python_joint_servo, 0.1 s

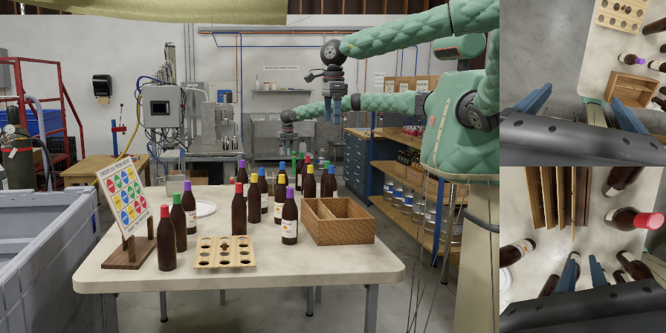R joints 90 72 -97 100 -91 82 -74, 738 -545 269, 0 1 -100, -98 -21 0, 24. L joints -30 130 30 104 122 -77 31, 726 416 547, 0 0 -100, 0 -100 0, 110. Torso joints 925. Base. Camera 1054 1752 667, -4 -98 -20, -100 4 -1
right.servo_j([1.563, 1.254, -1.693, 1.742, -1.593, 1.437, -1.289])
right.gripper.move(0.024)
left.servo_j([-0.517, 2.268, 0.531, 1.821, 2.128, -1.339, 0.546])
left.gripper.move(0.110)
torso.move(0.925)
base.move(0.000, 0.000, 0.000)

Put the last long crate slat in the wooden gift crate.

right.servo_j([1.546, 1.267, -1.716, 1.646, -1.596, 1.397, -1.283])
left.servo_j([-0.516, 2.269, 0.532, 1.819, 2.130, -1.341, 0.545])
torso.move(0.923)
